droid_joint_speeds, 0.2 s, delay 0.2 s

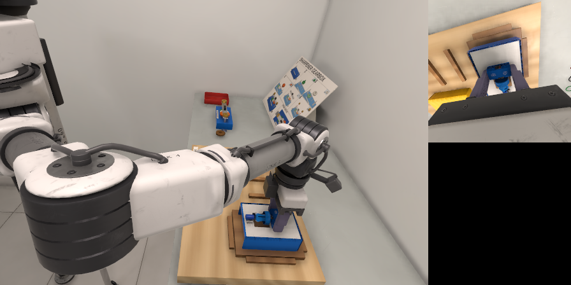R joints 29 103 -96 94 103 -83 42, 757 161 98, 0 0 -100, 35 -94 0, 45. Torso joints 648. Base. Camera 709 -252 546, -24 80 -56, 93 34 9

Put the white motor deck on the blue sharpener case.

[0.00, 0.00, 0.00, 0.01, 0.00, 0.00, 0.00, 0.49, 0.000, 0.000, 0.000, 0.00]
